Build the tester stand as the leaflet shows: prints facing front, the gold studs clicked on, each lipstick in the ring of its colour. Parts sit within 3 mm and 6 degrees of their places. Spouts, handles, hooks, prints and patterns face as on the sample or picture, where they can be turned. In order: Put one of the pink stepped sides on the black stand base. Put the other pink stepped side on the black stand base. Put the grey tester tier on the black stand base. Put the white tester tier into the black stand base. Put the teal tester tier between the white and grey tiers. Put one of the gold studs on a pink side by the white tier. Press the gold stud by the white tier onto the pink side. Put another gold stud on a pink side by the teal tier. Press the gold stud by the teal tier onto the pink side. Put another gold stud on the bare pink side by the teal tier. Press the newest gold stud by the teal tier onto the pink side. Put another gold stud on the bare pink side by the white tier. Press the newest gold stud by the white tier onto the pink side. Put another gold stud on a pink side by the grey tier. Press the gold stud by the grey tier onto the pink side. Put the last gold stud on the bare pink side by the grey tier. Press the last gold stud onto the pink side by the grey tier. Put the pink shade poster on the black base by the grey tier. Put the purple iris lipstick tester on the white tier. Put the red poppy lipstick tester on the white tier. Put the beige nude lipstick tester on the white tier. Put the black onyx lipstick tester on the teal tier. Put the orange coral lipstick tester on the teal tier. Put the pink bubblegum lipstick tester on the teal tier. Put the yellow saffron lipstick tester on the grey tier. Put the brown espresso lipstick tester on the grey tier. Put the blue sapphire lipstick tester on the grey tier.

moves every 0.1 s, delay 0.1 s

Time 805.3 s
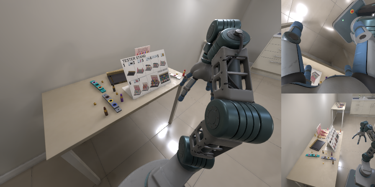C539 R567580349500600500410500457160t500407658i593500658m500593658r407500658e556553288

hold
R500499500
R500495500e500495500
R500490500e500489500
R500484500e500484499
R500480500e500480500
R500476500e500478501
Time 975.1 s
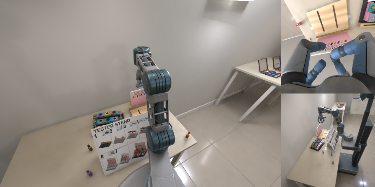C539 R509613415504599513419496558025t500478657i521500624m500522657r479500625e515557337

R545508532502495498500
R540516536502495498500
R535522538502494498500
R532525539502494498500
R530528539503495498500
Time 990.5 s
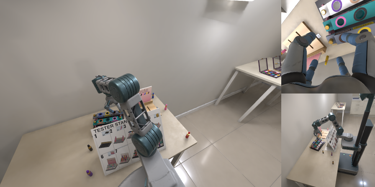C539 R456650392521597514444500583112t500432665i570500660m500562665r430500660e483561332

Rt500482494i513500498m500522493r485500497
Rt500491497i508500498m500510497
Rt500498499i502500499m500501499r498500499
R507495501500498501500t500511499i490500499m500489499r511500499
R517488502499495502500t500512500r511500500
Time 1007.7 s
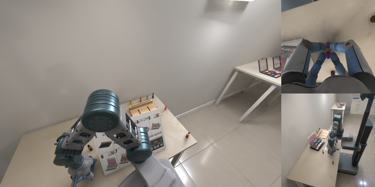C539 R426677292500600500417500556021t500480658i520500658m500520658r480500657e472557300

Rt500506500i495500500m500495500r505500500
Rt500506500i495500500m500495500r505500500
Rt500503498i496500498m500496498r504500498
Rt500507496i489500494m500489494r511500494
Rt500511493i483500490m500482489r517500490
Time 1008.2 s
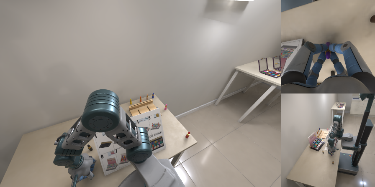C539 R426677292500600500417500556012t500485659i516500658m500516659r484500658e472557300

Rt500512493i482500489m500481489r518500489
Rt500511494i483500490m500482490r517500490
hold
hold
R500487500
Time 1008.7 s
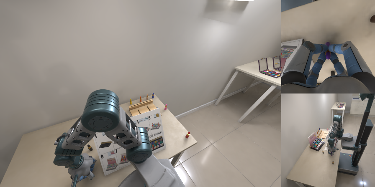C539 R426677292500600500417500556010t500486657i515500657m500515657r485500657e472557300

R499473502
R496462509500499500500
R492459519
R485465533
R481474543
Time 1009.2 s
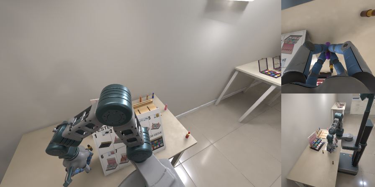C539 R422660299500600500416500555010t500486657i515500657m500515657r485500657e482554304

R479480549
R478481549
R479481549
R480481549
R485482551
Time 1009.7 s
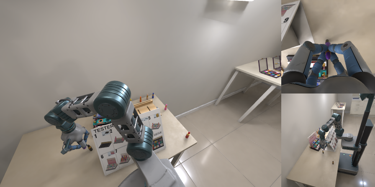C539 R412650324501600500416501555010t500486657i514500657m500515657r485500657e477557312

R493484552
R509489550
R525494546
R538499539
R545503533
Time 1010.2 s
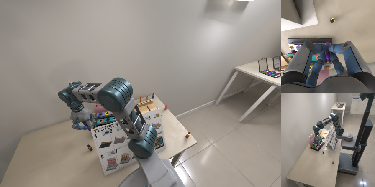C539 R418645349500600500416500555010t500486657i514500657m500515657r485500657e481558320

R547505530
R548505530e534497511
R548506530500499500500e532498510
R546508528e527498508
R535516521
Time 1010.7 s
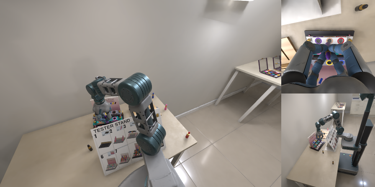C539 R443648365500600500416500554010t500486657i514500657m500515657r485500657e497556325

R523525514
R512530507
R504528502
R500520499
R499513499
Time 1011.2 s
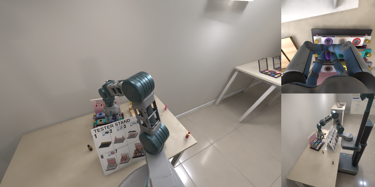C539 R450661368500600500416500554010t500486657i514500657m500515657r485500657e497557330

hold
hold
R500500500
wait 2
R500501500
R500503500501500501500
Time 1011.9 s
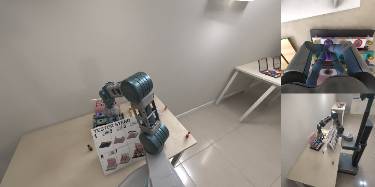C539 R449663369500600500416500554010t500486657i514500657m500515657r485500657e496558330

R499505499
R499505499501500501500
R500505500
R500506500
R500506500
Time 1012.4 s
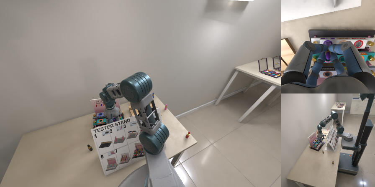C539 R449665368499600501416498554010t500486657i514500657m500515657r485500657e496558330

R500506500t500510495i484501491m500482489r517501491
R500505500
R501505500
R500506500
R500506500
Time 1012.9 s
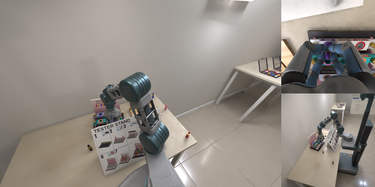C539 R449669368499600501416498554010t500486657i515500657m500515657r485500657e494559332

R500504500
hold
R500500500
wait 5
Rt500507497i488501494m500487493r512501494
R500499500t500502499i497500498m500496498r504500498
Rt500499500i501500500m500501500r499500500
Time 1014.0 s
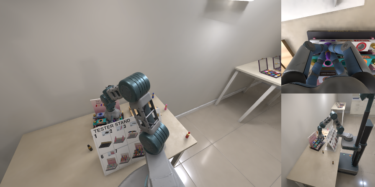C539 R449669368499600501416498554011t500485657i515500657m500515657r485500657e494559332

R500496500t500497500i503500500m500503500r497500500
R500486500t500497500i503500500m500503500r496500500
R500473500
R502460500t500498500i502500500
R506453502t500498500i502500500m500501500
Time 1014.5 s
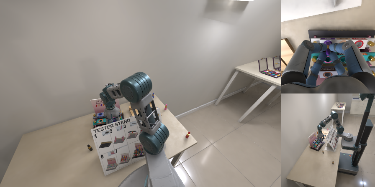C539 R449664368499600501416498554017t500482657i518500657m500518657r481500657e496558330

R522462507m500501500
R539476513m500501500
R551488518m500501500r499500500
R554493519
R554495518
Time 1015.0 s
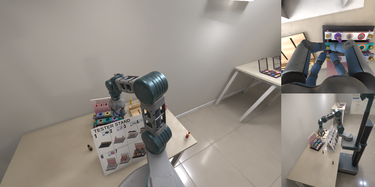C539 R463647373498600502416498554021t500480657i520500657m500520657r480500657e510554324

R554495517
R554496517
R553495518500501499500
R553495518
R553496518
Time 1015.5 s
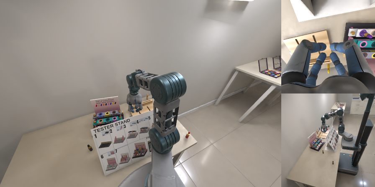C539 R494644383499600501416498555021t500480657i520500657m500520657r479500657e526553322

R554497516
R555497513
R555500505
R555503496
R553507486
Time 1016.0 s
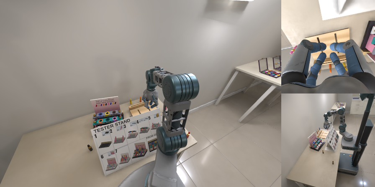C539 R522644389499600501416499555021t500480657i520500657m500520657r479500657e537553321

R550509478
R547511472499500499500
R546512470e521499477
R545513469
R546513469
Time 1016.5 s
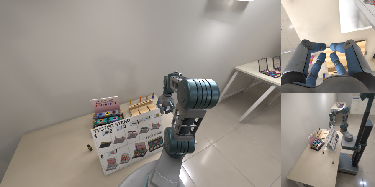C539 R548649377500600501416499555021t500480657i520500657m500520657r479500657e547552310

R545513469
R545513469
R545513468
R545512468
R544512469
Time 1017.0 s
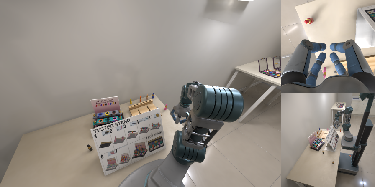C539 R572656360499600500416499554021t500480657i520500657m500520657r479500657e555552300

R542513471
R531515479500501499500
R518517487
R507515495
R502510499
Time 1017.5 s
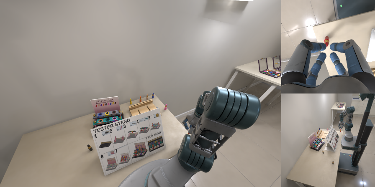C539 R588664349500600500417500555021t500480657i520500657m500520657r479500657e561553300

R500505500
R499502500500500500500
hold
hold
R500508502
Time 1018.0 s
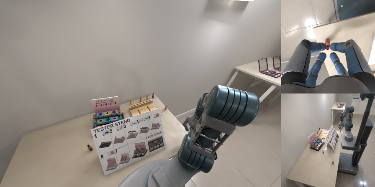C539 R588666349500600500417500555021t500480657i520500657m500520657r479500657e561553301

R500518503
R500523503
R500522501
R500517500
R500512500
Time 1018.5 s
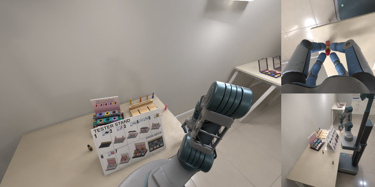C539 R588676350500600500417500555021t500480657i520500657m500520657r479500657e566554310

R500506500
hold
hold
Rt500505500i496500500m500496500r505500500
hold
Rt500505500i495500500m500495500
